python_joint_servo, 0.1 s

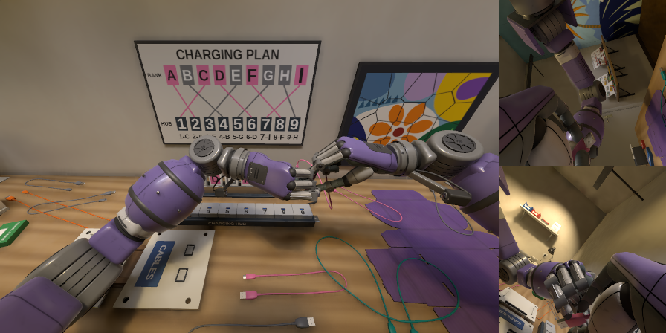R joints 84 63 -44 103 147 -57 -71, 482 -129 224, 10 71 -70, 3 70 71, 11, tips 15 28 124, 15 65 126, 7 43 74, -10 40 66. L joints 87 18 -46 90 125 -66 -127, 481 -127 214, 26 -92 -28, 91 33 -26, 4, tips 17 -33 106, 18 -60 107, 6 -45 65, -10 -42 58. Torso joints 341. Base. Head 0 33. Camera 200 0 442, 84 0 -54, 0 -100 0
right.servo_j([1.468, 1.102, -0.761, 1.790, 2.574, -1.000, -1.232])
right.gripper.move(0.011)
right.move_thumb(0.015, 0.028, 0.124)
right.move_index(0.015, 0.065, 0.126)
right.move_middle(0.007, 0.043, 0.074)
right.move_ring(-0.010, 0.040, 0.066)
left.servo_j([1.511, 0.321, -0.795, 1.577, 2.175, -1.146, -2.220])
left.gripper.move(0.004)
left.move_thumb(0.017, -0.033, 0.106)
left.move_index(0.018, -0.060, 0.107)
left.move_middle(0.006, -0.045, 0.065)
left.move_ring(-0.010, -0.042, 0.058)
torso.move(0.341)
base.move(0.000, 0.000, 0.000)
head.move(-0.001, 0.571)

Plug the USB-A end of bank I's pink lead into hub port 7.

left.gripper.move(0.000)
left.move_thumb(0.017, -0.036, 0.104)
left.move_index(0.019, -0.057, 0.105)
